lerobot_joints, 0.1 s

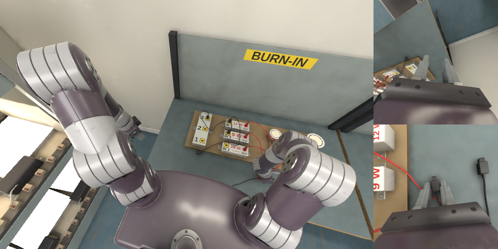R joints 18 37 81 62 -114 34 0, 318 -391 19, 6 -55 -83, -99 -12 0, 26. L joints 42 5 28 128 36 20 -110, 287 329 264, 17 -12 -98, 57 82 0, 36. Torso joints 829. Base. Camera 9 18 891, 52 14 -84, 25 -97 0
{"right_j1.pos": 18.0, "right_j2.pos": 36.7, "right_j3.pos": 81.1, "right_j4.pos": 62.1, "right_j5.pos": -114.5, "right_j6.pos": 33.8, "right_j7.pos": -0.4, "right_grip.pos": 27, "left_j1.pos": 41.6, "left_j2.pos": 4.6, "left_j3.pos": 27.7, "left_j4.pos": 128.0, "left_j5.pos": 35.9, "left_j6.pos": 20.2, "left_j7.pos": -110.5, "left_grip.pos": 38, "t1.pos": 828.9, "forward.pos": 0.0, "left.pos": 0.0, "turn_left.pos": 0.0}

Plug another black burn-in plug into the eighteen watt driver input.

{"right_j1.pos": 11.9, "right_j2.pos": 41.4, "right_j3.pos": 81.7, "right_j4.pos": 58.9, "right_j5.pos": -110.5, "right_j6.pos": 43.4, "right_j7.pos": 2.4, "right_grip.pos": 27, "left_j1.pos": 41.7, "left_j2.pos": 4.7, "left_j3.pos": 27.7, "left_j4.pos": 128.0, "left_j5.pos": 35.9, "left_j6.pos": 20.2, "left_j7.pos": -110.5, "left_grip.pos": 38, "t1.pos": 828.9, "forward.pos": -0.1, "left.pos": 0.0, "turn_left.pos": 0.0}
